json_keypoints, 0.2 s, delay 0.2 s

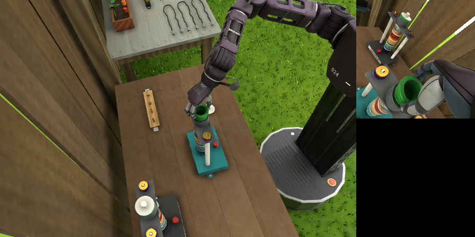R 622 -109 349, 0 0 -100, 99 13 0, 52, tips 13 6 105, 21 70 105, 5 70 105, -8 35 47, -18 35 43. Base. Camera 826 369 1099, -13 -54 -83, -91 39 -10
{"arm": {"points": [622.0, -109.9, 469.0, 586.6, -114.1, 348.9, 657.8, -104.8, 349.1], "thumb": [12.9, 5.7, 104.5], "index": [20.5, 70.2, 105.4], "middle": [5.3, 70.2, 105.1], "ring": [-8.0, 35.3, 47.2], "little": [-18.0, 34.8, 42.6]}, "base": [0.0, 0.0, 0.000]}

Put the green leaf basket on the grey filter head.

{"arm": {"points": [621.5, -109.9, 458.3, 593.3, -113.3, 338.2, 650.2, -105.8, 338.4], "thumb": [13.5, 17.7, 104.4], "index": [19.5, 63.1, 105.0], "middle": [5.2, 65.2, 104.4], "ring": [-8.1, 35.0, 47.4], "little": [-17.6, 34.8, 43.0]}}
